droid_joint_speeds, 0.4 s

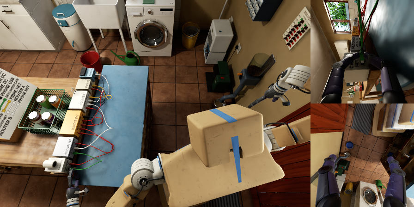R joints 10 131 7 129 -73 42 44, 226 -438 266, 0 0 -100, 0 100 0, 126, tips 0 -74 146, 0 74 147. L joints 130 136 -148 51 7 70 62, 173 704 53, 100 -1 -9, -9 -5 -99, 6, tips 0 11 146, 0 -13 146. Torso joints 567. Base. Camera -54 227 1077, 47 -9 -88, -24 -97 -3

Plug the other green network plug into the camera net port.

[0.00, 0.00, 0.00, 0.00, 0.00, 0.00, 0.00, 0.00, 0.000, 0.000, 0.000, 0.000, 0.000, 0.000, 0.11, -0.05, 0.00, -0.16, -0.17, 0.08, -0.17, 1.00, 0.000, 0.000, 0.000, 0.000, 0.000, 0.000, 0.000, 0.000, 0.000, 0.000]
